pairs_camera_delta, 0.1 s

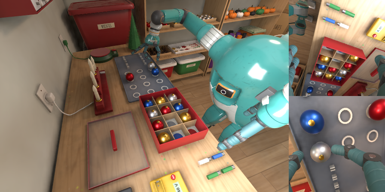R 27 -251 878, -19 76 61, -96 -2 -28, 103, tips 0 -67 146, 12 -1 140, -12 107 125. L 248 87 350, -13 56 82, -80 43 -42, 126, tips 0 75 145, 12 -74 147, -12 -74 147. Base. Camera 534, -4 -72 -69

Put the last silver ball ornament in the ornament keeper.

R: position x=-7 y=-10 z=+26 rotation rx=+0.5 ry=+1.6 rz=+1.9 grip=+1 thumb thumb_x=+0 thumb_y=+0 thumb_z=+0 index index_x=+0 index_y=+0 index_z=-1 middle middle_x=+0 middle_y=+0 middle_z=+0 | L: position x=+0 y=+0 z=+0 rotation rx=-0.1 ry=+0.0 rz=+0.0
